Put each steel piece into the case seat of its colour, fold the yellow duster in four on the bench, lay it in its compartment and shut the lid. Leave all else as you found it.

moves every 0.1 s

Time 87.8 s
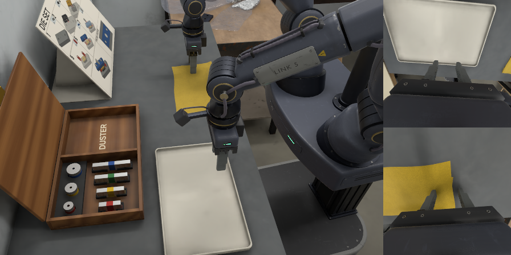C545 R503681500500600497492503600054e550561514 L516658380500600500489500599044e581557370

R502502495500500500477
R502502492
R502502493500500500479
R502502494
R502502495500500500490
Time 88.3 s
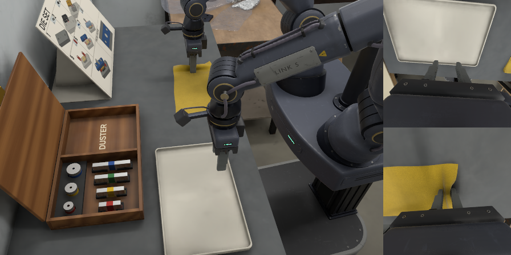C545 R503681497500600496492504600019e550561513 L516658380500600500489500599044e581557370

R502502492
R502502493500500500495
R502502493500500500495
R502502494
R502502495
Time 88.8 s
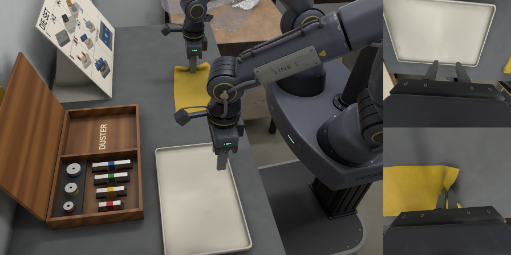C545 R503681495500600497492503600005e549561512 L516658380500600500489500599044e581557370

hold
R502501496500500500490
R502499497
R501495498
R501491499
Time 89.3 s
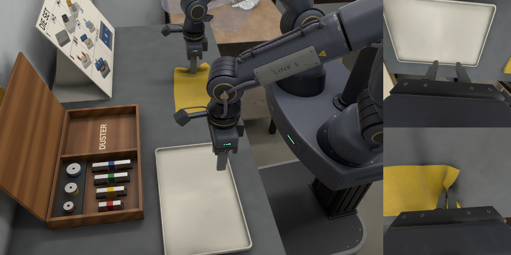C545 R503680494500600497492503600003e550560511 L516658380500600500489500599044e581557370

R501491499
hold
hold
hold
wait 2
R500500501
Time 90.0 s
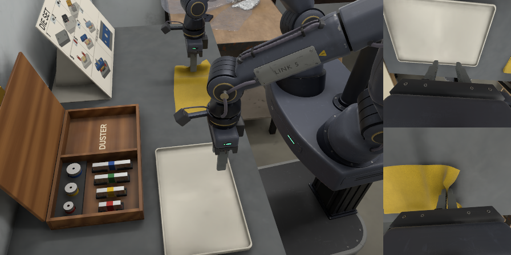C545 R503678493500600497492503600003e551560512 L516658380500600500489500599044e581557370

hold
hold
hold
R502485494
R503471485
